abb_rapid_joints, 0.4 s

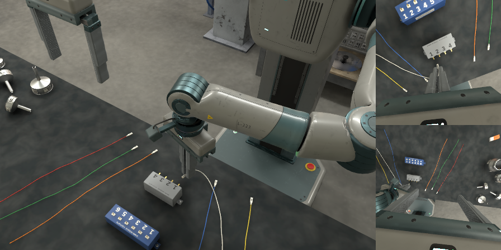R joints 107 33 -77 74 -82 115 -136, 672 -264 1147, 0 0 -100, 0 -100 0, 128. L joints 83 10 -83 89 83 -95 62, 602 -37 861, 0 0 -100, -27 -96 0, 5. Torso joints 628. Camera 1011 233 1566, -56 -38 -74, -55 83 0
T_ROB_R: MoveAbsJ [107.1,33.5,-76.9,73.8,-81.8,115.3,-136.1], vmax, fine, tool0;
T_ROB_R: g_MoveTo 128.0;
T_ROB_L: MoveAbsJ [83.0,10.3,-83.3,89.1,82.6,-95.4,62.1], vmax, fine, tool0;
T_ROB_L: g_MoveTo 4.7;
Set_torso [627.7];

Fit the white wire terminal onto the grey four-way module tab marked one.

T_ROB_L: MoveAbsJ [82.1,9.6,-82.5,88.0,81.6,-95.9,76.9], vmax, fine, tool0;
T_ROB_L: g_MoveTo 0.0;
